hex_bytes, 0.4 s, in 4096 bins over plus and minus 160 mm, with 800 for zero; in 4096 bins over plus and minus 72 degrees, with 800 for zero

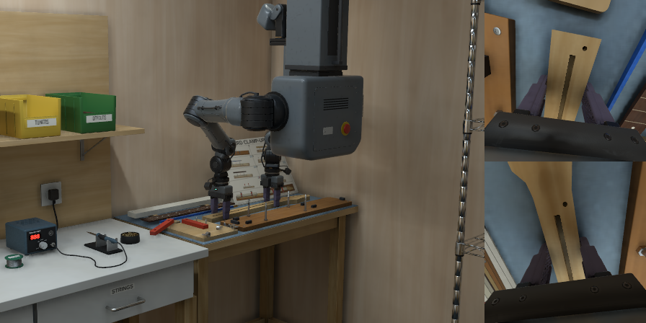R 136 669 2999, 0 100 0, 73 0 -68, 45. L -81 669 2765, 0 100 0, -73 0 69, 54. Base. Camera 1588, 0 16 99, 100 -1 0

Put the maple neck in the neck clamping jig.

800801768800800800A018017FF76180080080087D800800800
